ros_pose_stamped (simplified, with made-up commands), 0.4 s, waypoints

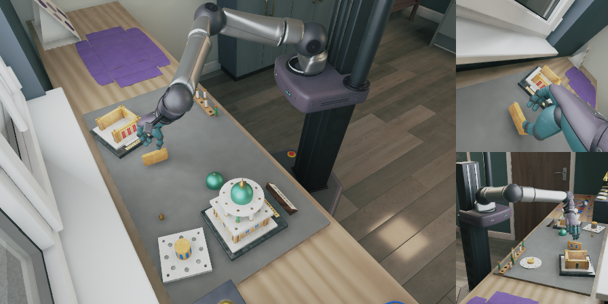R 650 157 96, 3 1 -100, 70 -71 2, 28, tips 15 25 125, 24 68 125, 6 68 125, -10 40 66, -21 39 59. Base. Camera 603 901 798, -18 -66 -73, -96 27 -1
pose: {position: {x: 0.6504, y: 0.1574, z: 0.0956}, orientation: {x: 0.924, y: 0.381, z: 0.017, w: 0.003}}
gripper: {position: 0.0280}
thumb: {thumb_x: 0.0150, thumb_y: 0.0252, thumb_z: 0.1245}
index: {index_x: 0.0237, index_y: 0.0681, index_z: 0.1254}
middle: {middle_x: 0.0059, middle_y: 0.0681, middle_z: 0.1252}
ring: {ring_x: -0.0098, ring_y: 0.0400, ring_z: 0.0659}
little: {little_x: -0.0215, little_y: 0.0390, little_z: 0.0594}
base: {forward: 0.0000, left: 0.0000, turn_left: 0.000}

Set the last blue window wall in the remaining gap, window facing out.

pose: {position: {x: 0.6526, y: 0.1575, z: 0.0870}, orientation: {x: 0.988, y: 0.153, z: 0.002, w: 0.002}}
gripper: {position: 0.0278}
thumb: {thumb_x: 0.0152, thumb_y: 0.0252, thumb_z: 0.1245}
index: {index_x: 0.0238, index_y: 0.0681, index_z: 0.1254}
middle: {middle_x: 0.0059, middle_y: 0.0680, middle_z: 0.1253}
ring: {ring_x: -0.0099, ring_y: 0.0400, ring_z: 0.0657}
little: {little_x: -0.0211, little_y: 0.0391, little_z: 0.0592}
